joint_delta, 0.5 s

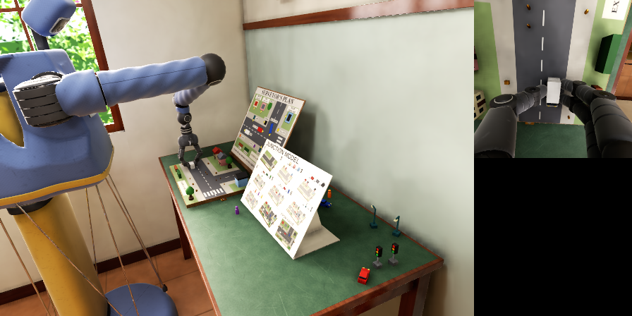R joints 93 -11 -113 99 -66 0 14, 523 283 47, -1 0 -100, -100 -9 1, 20, tips 0 -21 176, 15 21 178, -15 21 178. Torso joints 776. Base. Camera 384 -1256 702, 23 89 -39, 95 -29 -10

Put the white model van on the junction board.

R500500500500500500500511t500494500i500504500m500505500 B500500500
